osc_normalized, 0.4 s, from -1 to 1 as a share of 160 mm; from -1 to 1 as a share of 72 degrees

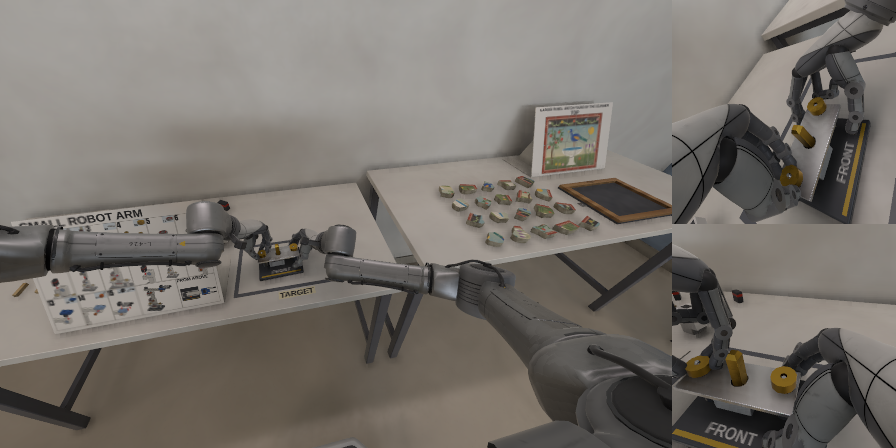R 687 12 31, 3 58 -81, 100 0 4, 64, tips 12 12 134, 25 92 136, 7 92 135, -11 43 70. L 683 112 73, 0 1 -100, -78 63 1, 16, tips 16 -34 134, 26 -68 136, 6 -64 135, -10 -43 66. Base. Camera 137 -16 637, 74 -15 -66, -20 -98 0

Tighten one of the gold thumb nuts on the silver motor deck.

[0.000, 0.000, 0.000, 0.000, 0.000, 0.000, -0.29, 0.000, 0.000, 0.000, 0.000, 0.000, 0.000, 0.000, 0.000, 0.000, 0.000, 0.000, 0.000, 0.005, 0.000, 0.001, -0.002, 0.002, -0.017, 0.98, -0.004, 0.022, 0.009, 0.002, -0.010, 0.006, 0.000, -0.007, 0.009, 0.000, -0.006, -0.018, 0.000, 0.000, 0.000]
